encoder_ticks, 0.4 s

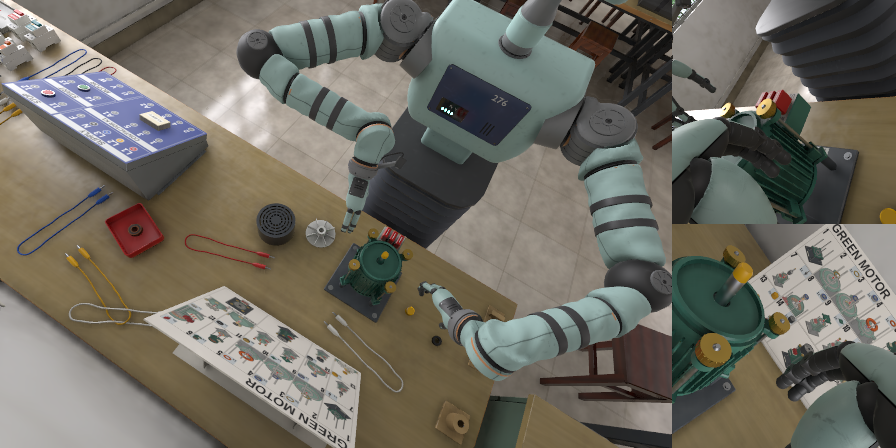R joints 71 59 -78 141 65 -96 116, 367 -111 983, 0 -1 -100, 97 26 0, 67, tips 13 0 105, 20 79 106, 5 79 106. L joints 74 51 -71 79 153 -99 -55, 458 156 981, -6 4 -100, 57 82 0, 66, tips 13 0 104, 20 -79 105, 5 -78 105. Torso joints 305. Base. Camera 748 -42 1659, -44 -12 -89, -52 84 15
2851,2725,1156,3650,2792,960,3369,67,13,0,105,20,79,106,5,79,106,2885,2624,1241,2951,3784,920,1422,66,13,0,104,20,-79,105,5,-78,105,305,0,0,2048

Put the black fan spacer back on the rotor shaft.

2773,2821,1156,3645,2678,1153,3161,67,12,-1,105,20,78,105,5,78,106,2819,2709,1257,3002,3726,1044,1474,66,13,0,104,20,-79,105,5,-78,105,305,0,0,2048
